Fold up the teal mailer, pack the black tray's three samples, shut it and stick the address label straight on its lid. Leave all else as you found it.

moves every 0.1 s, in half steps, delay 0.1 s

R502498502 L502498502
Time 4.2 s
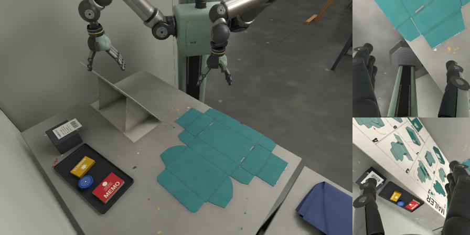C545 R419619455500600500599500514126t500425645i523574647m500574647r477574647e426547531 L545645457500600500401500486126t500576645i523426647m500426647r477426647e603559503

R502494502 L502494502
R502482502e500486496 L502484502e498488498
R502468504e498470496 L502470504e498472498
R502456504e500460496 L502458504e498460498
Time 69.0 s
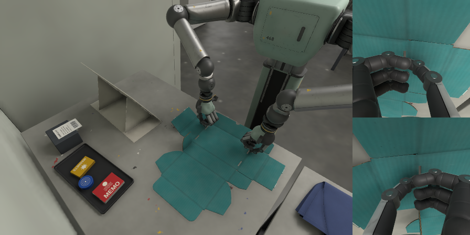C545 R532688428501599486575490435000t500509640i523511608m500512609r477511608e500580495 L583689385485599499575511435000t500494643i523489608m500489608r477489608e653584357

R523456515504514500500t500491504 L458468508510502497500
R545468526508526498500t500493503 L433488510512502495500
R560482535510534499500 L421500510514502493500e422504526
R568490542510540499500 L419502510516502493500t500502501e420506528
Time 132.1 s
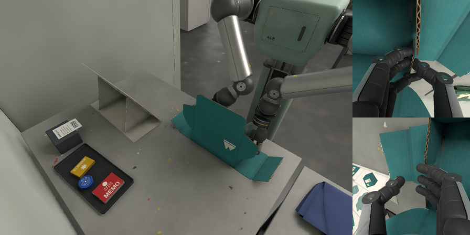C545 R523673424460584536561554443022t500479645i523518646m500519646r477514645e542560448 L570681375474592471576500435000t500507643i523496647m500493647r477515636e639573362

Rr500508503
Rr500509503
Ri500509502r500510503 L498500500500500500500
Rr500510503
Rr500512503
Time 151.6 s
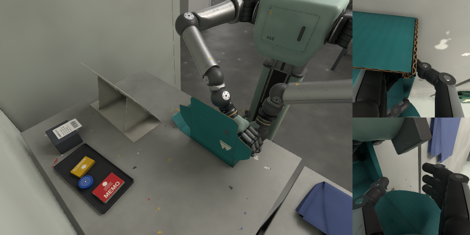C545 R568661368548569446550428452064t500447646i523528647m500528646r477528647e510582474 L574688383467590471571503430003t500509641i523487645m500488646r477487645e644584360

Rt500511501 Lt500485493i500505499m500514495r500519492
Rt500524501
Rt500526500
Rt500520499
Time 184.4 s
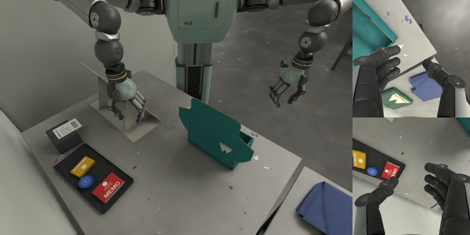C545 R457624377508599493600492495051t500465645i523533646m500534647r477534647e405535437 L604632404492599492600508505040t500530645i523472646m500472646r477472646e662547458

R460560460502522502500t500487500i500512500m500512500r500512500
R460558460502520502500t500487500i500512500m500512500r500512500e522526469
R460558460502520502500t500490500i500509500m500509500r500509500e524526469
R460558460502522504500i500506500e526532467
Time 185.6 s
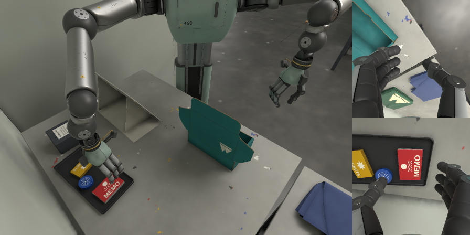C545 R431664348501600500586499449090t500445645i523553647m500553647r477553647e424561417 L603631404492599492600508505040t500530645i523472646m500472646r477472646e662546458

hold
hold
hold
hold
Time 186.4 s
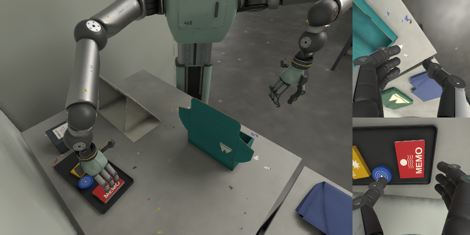C545 R428669344500600500583500444090t500446645i523553647m500553647r477553647e430567414 L604632404492599492600508505040t500530645i523472646m500472646r477472646e662546458

R498560508500502500500t500502500i500499500m500499500
R498552506t500507500i500496500m500496500r500496500
R500542504t500499500i500499500m500499500r500499500
R500532502t500505500i500497500m500497500r500497500
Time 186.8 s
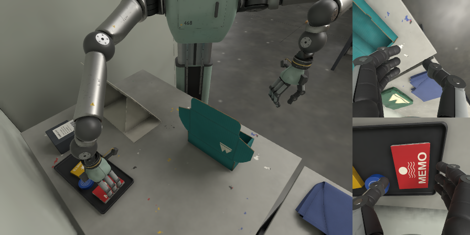C545 R427682345500600501582500443085t500449645i523551647m500551647r477552647e435576413 L604631404492599492600508505040t500530645i523472646m500472646r477472646e662546458

R502530504498500500500t500497500i500501500m500501500r500501500
R500522504
hold
hold
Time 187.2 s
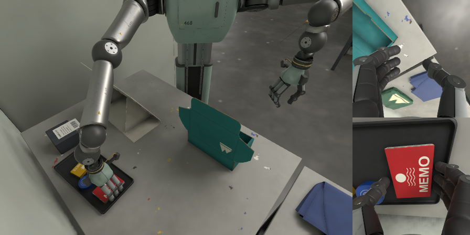C545 R427689345500600500582500443083t500450645i523550647m500550647r477550647e439583413 L604632404492599492600508505040t500530645i523472646m500472646r477472646e662546458

hold
R502498506
hold
hold
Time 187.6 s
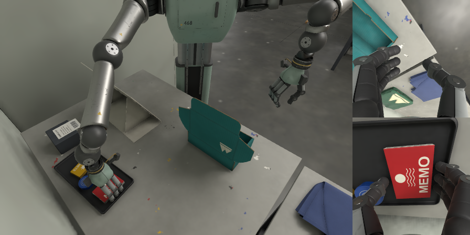C545 R427689345500600500582500443084t500448645i523550647m500550647r477551647e439583413 L604632404492599492600508505040t500530645i523472646m500472646r477472646e662546458

Rt500504500i500497500m500497500r500497500
Rt500505500i500495500m500495500r500496500
Rt500505500r500496500
Ri500495500m500495500r500495500
Ri500495500m500495500r500495500
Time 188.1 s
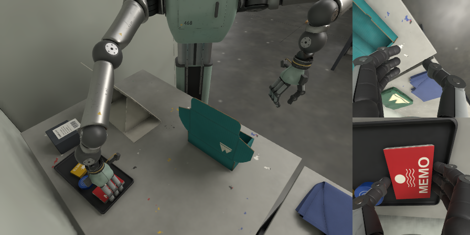C545 R427689345500600500582500443076t500452645i523546647m500546647r477547647e439583413 L604632404492599492600508505040t500530645i523472646m500472646r477472646e662546458

Ri500495500m500495500r500495500
Rt500502500i500495500m500495500r500495500
Rt500499500i500495500m500495500r500495500
Ri500500499m500501500r500495500
Rt500503500i500499500m500499500r500499500
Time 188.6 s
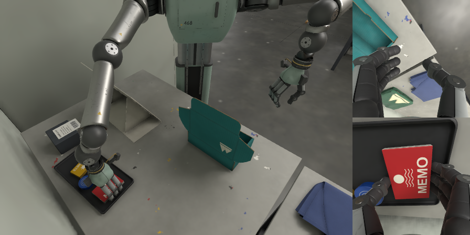C545 R428689345500600500582500443072t500452645i523541647m500541647r477541647e439583413 L604632404492599492600508505040t500530645i523472646m500472646r477472646e662546458

Rt500509500i500498500m500497500r500498500
Rt500515499i500494500m500494499r500496499
Rt500515499i500493500m500493499r500494499
Ri500492499m500492499r500493499
Rt500514498r500492499
Rt500514499
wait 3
R498496506
hold
hold
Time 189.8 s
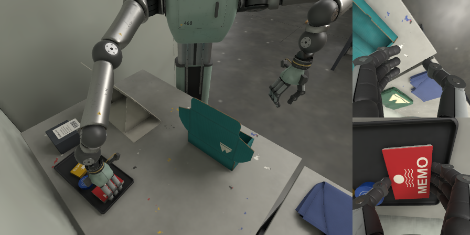C545 R427689345500600500582500443070t500454645i523541646m500541646r477541646e439583413 L604632404492599492600508505040t500530645i523472646m500472646r477472646e662546458

hold
R502460506
R502420508
R503400510500502500500
R511406519
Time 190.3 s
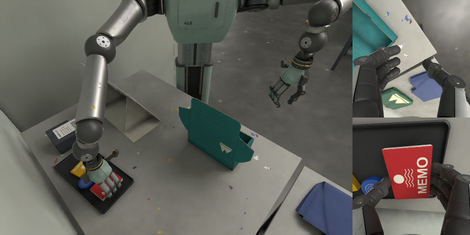C545 R427681345500600499582500443070t500454645i523541646m500541646r477541646e433575414 L604632404492599492600508505040t500530645i523472646m500472646r477472646e662546458

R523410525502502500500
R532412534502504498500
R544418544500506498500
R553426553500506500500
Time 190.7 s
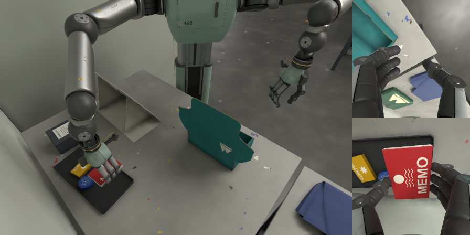C545 R432661350500600500581500441070t500454645i523541646m500541646r477541646e421561418 L604632404492599492600508505040t500530645i523472646m500472646r477472646e662546458

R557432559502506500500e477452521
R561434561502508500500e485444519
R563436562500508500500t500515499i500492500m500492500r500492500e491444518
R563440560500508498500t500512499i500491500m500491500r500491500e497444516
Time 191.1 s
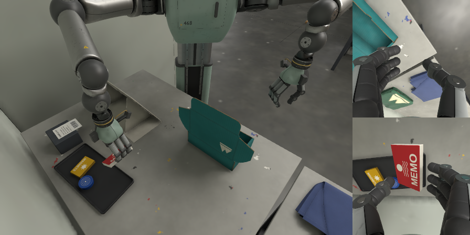C545 R444645362499600499578500437055t500463644i523536646m500536646r477536646e413550425 L603631404492599492600508505040t500530645i523472646m500472646r477472646e662547458

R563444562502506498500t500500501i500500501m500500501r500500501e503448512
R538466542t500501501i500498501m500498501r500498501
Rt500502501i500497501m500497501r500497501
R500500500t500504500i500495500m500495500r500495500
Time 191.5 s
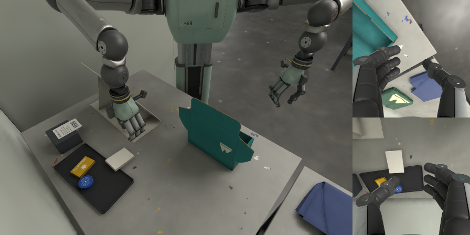C545 R456635374499600499575500434045t500469645i523532647m500532647r477532647e412540429 L604631404492599492600508505040t500530645i523472646m500472646r477472646e662547458

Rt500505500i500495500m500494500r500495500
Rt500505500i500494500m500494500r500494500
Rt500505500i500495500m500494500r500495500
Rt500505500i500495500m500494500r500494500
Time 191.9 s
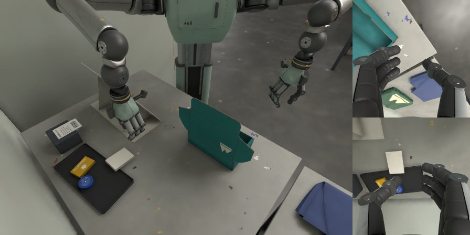C545 R456635374500600500575500434035t500473645i523526647m500526647r477526647e412540428 L603632404492599492600508505040t500530645i523472646m500472646r477472646e662547458

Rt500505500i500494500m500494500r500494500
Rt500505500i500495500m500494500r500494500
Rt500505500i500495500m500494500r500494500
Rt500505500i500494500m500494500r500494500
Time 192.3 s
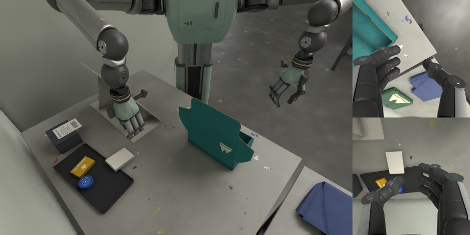C545 R456635374500600500575500434023t500479645i523520647m500519647r477519647e412540428 L604631404492599492600508505040t500530645i523472646m500472646r477472646e662547458

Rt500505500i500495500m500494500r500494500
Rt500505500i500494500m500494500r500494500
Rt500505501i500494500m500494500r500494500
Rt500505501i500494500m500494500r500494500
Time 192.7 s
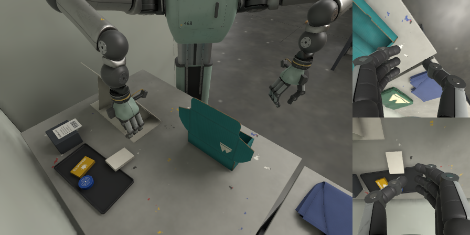C545 R456635374500600500575500434011t500484645i523514647m500512647r477513647e412540428 L604632404492599492600508505040t500530645i523472646m500472646r477472646e662547458

Rt500505500i500494500m500494500r500494500
Rt500501500i500500499m500500499r500500499
R492512506498500502500t500496499i500505499m500507499r500506499
R481532511t500492500i500510500m500511500r500511500
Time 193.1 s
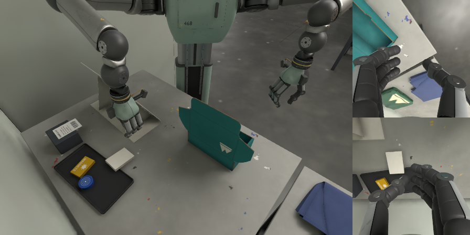C545 R456635374500600500575500434000t500488645i523508647m500506647r477507647e412540428 L604632404492599492600508505040t500530645i523472646m500472646r477472646e662547458

R473546513496502504500t500489499i500512500m500513500r500513500
R471548514496502504500t500488500i500512500m500513500r500513500
R473546515496500504500t500487500i500512500m500513500r500512500
R475548513496500504500t500487500i500512500m500513500r500512500
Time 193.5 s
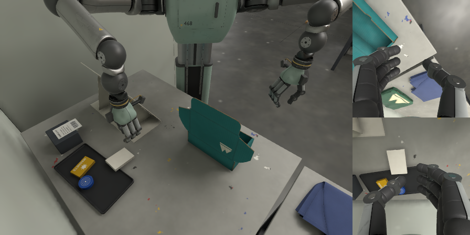C545 R451643376497600498575500434022t500479645i523519646m500519647r477519646e409545430 L604631404492599492600508505040t500530645i523472646m500472646r477472646e662547458

R475546513496500504500t500487500i500512500m500512500r500512500
R475546513496500504500t500487500i500512500m500512500r500512500e490518505
R473546515496500502500t500487500i500512500m500512500r500513500e492516506
R475546513496500502500t500487500i500513500m500512500r500513500e488528507
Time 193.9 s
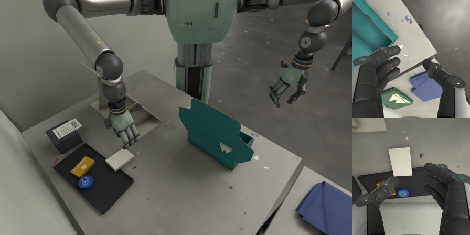C545 R446654378495600495575501433050t500466645i523533646m500533647r477533646e406549431 L604632404492599492600508505040t500530645i523472646m500472646r477472646e662547458

R475546513496502504500t500487500i500513500m500512500r500513500e483542509
R473546515496502504500t500487500i500513500m500512500r500512500
R473546515494500504500m500509500r500509500
R475546513494500504500
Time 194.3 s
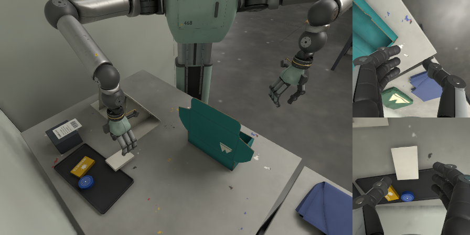C545 R440665380492599492574500433078t500452645i523548647m500547647r477548647e403556433 L603631404492599492600508505040t500530645i523472646m500472646r477472646e662546458

R483530509e494526506
R492512506
hold
Rm500501500
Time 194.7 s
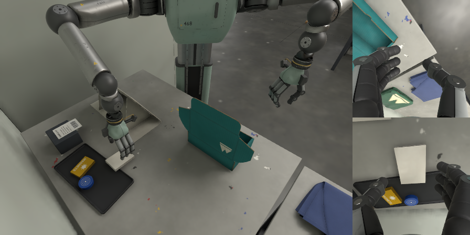C545 R436672381491599490574500433088t500446645i523553647m500552647r477553647e401561435 L604632404492599492600508505040t500530645i523472646m500472646r477472646e662547458

hold
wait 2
R502500498
hold
hold
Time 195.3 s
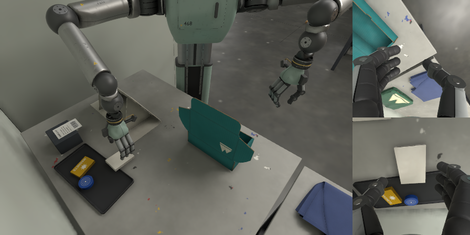C545 R436672381491599490574500433089t500446645i523553647m500553647r477553647e401561435 L603631404492599492600508505040t500530645i523472646m500472646r477472646e662547458

hold
R496524502
R494550500
R496560498
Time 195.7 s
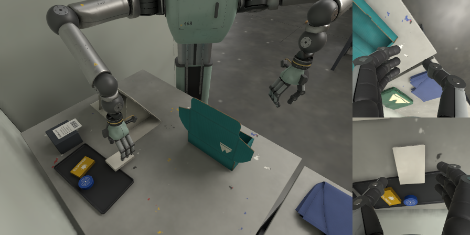C545 R436674381491599490574500433089t500446645i523553647m500553647r477553647e401562435 L604631404492599492600508505040t500530645i523472646m500472646r477472646e662547458

R496554496
R496544498
R498532502
R500516502
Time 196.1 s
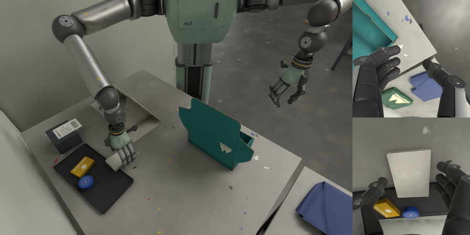C545 R435686380491599490574500432089t500446645i523553647m500553647r477553647e404569432 L604632404492599492600508505040t500530645i523472646m500472646r477472646e662547458

hold
hold
hold
R500500502
R500502502
